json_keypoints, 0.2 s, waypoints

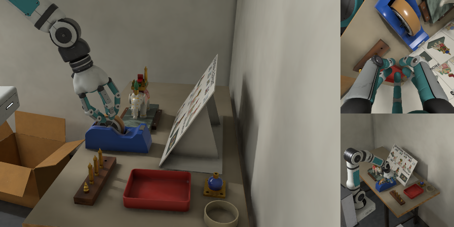R 490 29 165, 36 2 -93, 89 -30 34, 26, tips 0 -21 147, 20 -7 146, 12 17 146, -12 17 147, -20 -6 147. Camera 623 -812 547, 6 91 -41, 100 -6 1
{"arm": {"points": [447.2, 27.0, 277.6, 469.5, 35.8, 157.8, 510.3, 21.9, 173.2], "thumb": [0.0, -20.9, 146.9], "index": [20.0, -6.6, 146.3], "middle": [12.3, 16.8, 146.5], "ring": [-12.1, 17.1, 146.9], "little": [-20.1, -6.4, 146.8]}}

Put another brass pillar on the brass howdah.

{"arm": {"points": [436.3, -9.0, 256.1, 457.6, -3.0, 135.9, 497.9, -19.5, 151.1], "thumb": [0.0, -21.1, 146.9], "index": [19.5, -6.1, 146.8], "middle": [12.2, 17.3, 147.0], "ring": [-12.2, 17.5, 147.0], "little": [-19.9, -6.7, 147.1]}}
